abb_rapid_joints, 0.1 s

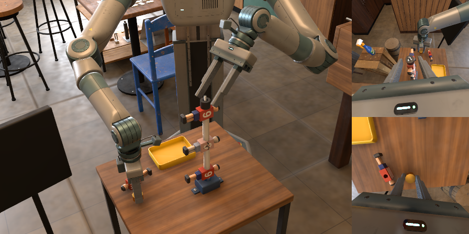R joints 70 25 -90 57 -101 74 -70, 737 -244 41, 0 0 -100, 97 23 0, 35. L joints 57 22 -44 112 -125 84 14, 670 -9 353, 45 -56 -70, -78 -63 0, 54. Torso joints 765. Base. Camera 1607 -67 978, -81 -3 -59, 1 100 -6
T_ROB_R: MoveAbsJ [70.2,25.5,-89.6,57.5,-101.0,73.6,-70.0], vmax, fine, tool0;
T_ROB_R: g_MoveTo 35.4;
T_ROB_L: MoveAbsJ [57.2,22.3,-44.1,111.8,-125.1,83.7,14.3], vmax, fine, tool0;
T_ROB_L: g_MoveTo 54.1;
Set_torso [764.9];
Set_base [0.0,0.0,0.0];

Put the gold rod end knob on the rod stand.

T_ROB_R: MoveAbsJ [68.8,24.6,-89.7,55.2,-101.5,71.8,-69.5], vmax, fine, tool0;
T_ROB_R: g_MoveTo 25.1;
T_ROB_L: MoveAbsJ [57.4,21.4,-44.5,110.7,-125.7,83.2,14.1], vmax, fine, tool0;
T_ROB_L: g_MoveTo 53.5;
Set_base [0.0,-0.2,0.0];
